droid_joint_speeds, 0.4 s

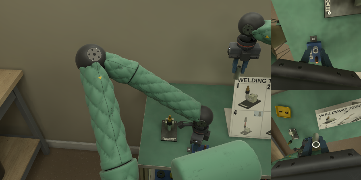R joints 138 41 -104 108 -51 98 -116, 612 -144 362, 0 0 -100, 0 -100 0, 24. L joints 133 24 -119 137 113 -57 168, 448 -1 35, 0 0 -100, 94 -33 0, 32. Torso joints 472. Camera -254 135 1038, 72 14 -68, 13 -99 -6

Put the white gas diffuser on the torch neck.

[0.00, 0.00, 0.00, 0.00, 0.00, 0.00, 0.00, 1.00, -0.01, 0.00, 0.00, 0.00, 0.00, 0.00, 0.00, 1.00, 0.000]
